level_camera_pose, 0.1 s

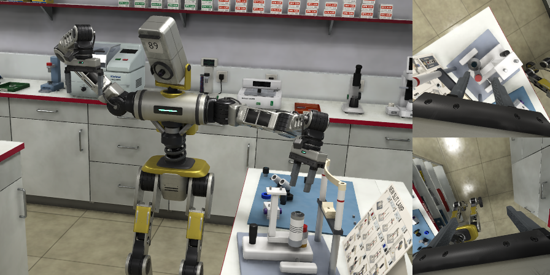R -433 363 1807, 0 100 0, -98 0 18, 110. L 318 570 1465, -19 97 -15, -58 1 81, 50. Base. Camera 846, 1 28 96, 100 -4 0
R392591702500600500402500518110 L580643616481597485442501581050 B500500500

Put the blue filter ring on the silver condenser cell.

L581642628478597488453500588057
